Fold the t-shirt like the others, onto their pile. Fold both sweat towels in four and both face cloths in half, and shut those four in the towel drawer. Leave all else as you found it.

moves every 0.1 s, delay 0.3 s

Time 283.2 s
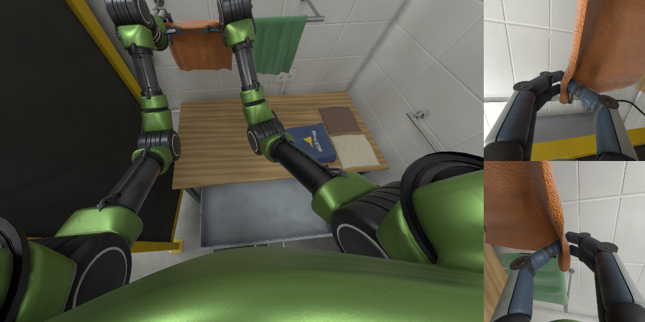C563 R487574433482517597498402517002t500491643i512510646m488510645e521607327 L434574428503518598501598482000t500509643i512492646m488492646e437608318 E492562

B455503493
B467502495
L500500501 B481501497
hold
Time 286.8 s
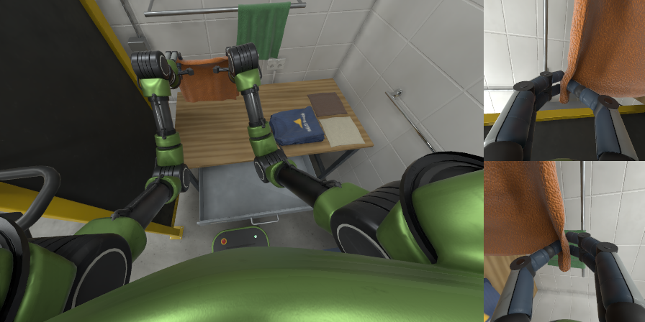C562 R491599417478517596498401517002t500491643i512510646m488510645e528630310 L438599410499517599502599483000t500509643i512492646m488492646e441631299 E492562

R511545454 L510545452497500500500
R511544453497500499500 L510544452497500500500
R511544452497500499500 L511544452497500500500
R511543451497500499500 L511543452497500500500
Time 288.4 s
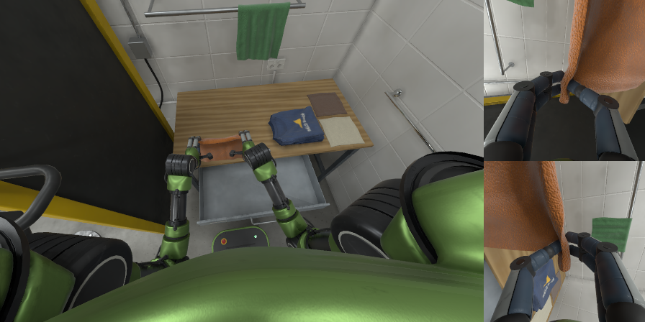C562 R504658358477533592496406533002t500491643i512509646m488510645e558656245 L451658351498533594504594467000t500510643i512492646m488492646e444655225 E492562

R510545454492500499500 L509545454492500499500
R509546455491500499500 L508546455492500499500
R508547456491500499500 L507548456491501498500
R507549457491499499500 L506549457491501498500
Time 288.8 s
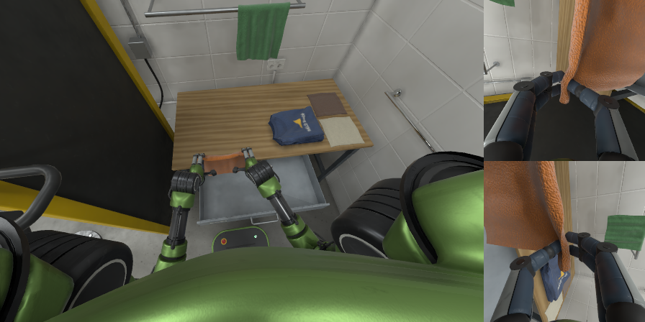C562 R506671346478540589495408540002t500491643i512509646m488510645e565654236 L454670339498540592505592460000t500510643i512492646m488492646e442653214 E492562

R506550459491499499500 L506550459490500498500
R506552461490500498500 L505551460490500499500
R505550464490500498500 L505549463491500499500
R504537474m500491497 L503537473493500499500
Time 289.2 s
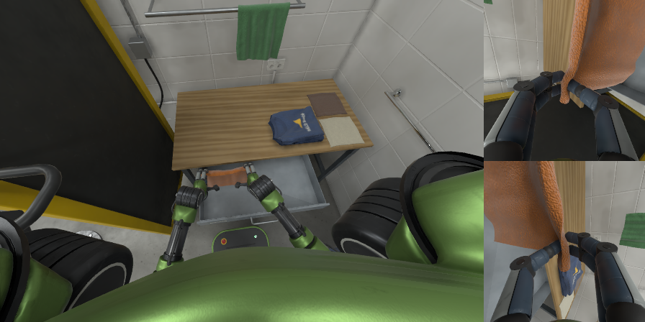C562 R509686332478548585494413548002t500491643i512509646m488510645e573651228 L456686325499548587507587452000t500510644i512493646m488492646e438649202 E492562

R503521484
hold
hold
hold
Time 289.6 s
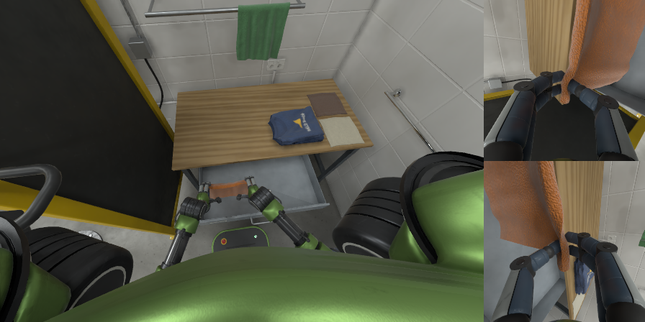C562 R510700322479556580492417556002t500491643i512509645m488510645e579649225 L457700315499556583508583444000t500510644i512493646m488493646e434646196 E492562

hold
hold
hold
hold
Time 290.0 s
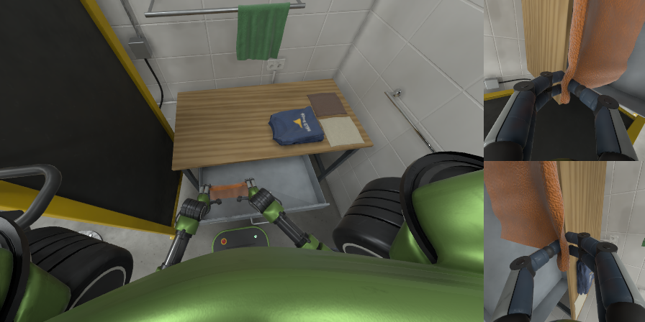C562 R510701321479557580492418556002t500491643i512509645m488510645e580648225 L458701314500557582508582443000t500510644i512493646m488493646e434646196 E492562

R499500501 L500500501
hold
hold
hold
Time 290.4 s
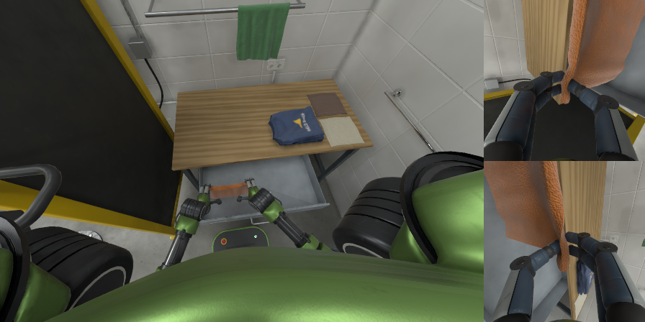C562 R510701321479557580492418557002t500491643i512509645m488510645e580648225 L458701314500557582508582443000t500510644i512493646m488493646e434646196 E492562

hold
L500500500
hold
hold
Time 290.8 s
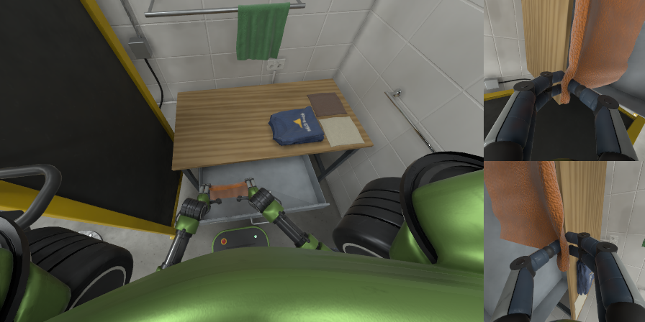C562 R510701321479557580492418557002t500491643i512509645m488510645e580649225 L458701314500557582508582443000t500510644i512493646m488493646e434646196 E492562

hold
hold
hold
hold
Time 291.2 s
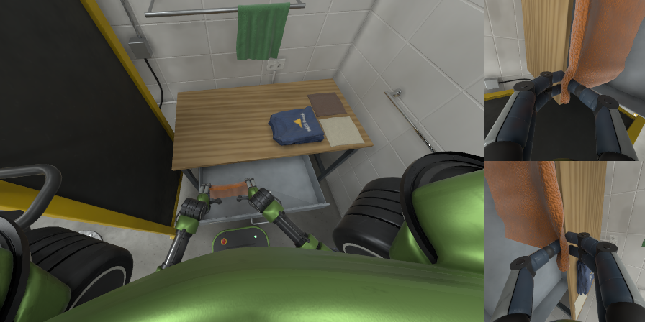C562 R510701321479557580492418557002t500491643i512509645m488510645e580649225 L457701314500557582508582443000t500510644i512493646m488493646e434646196 E492562

hold
hold
R499508504499500500500 L499508504
R498516509 L499516509499500500500
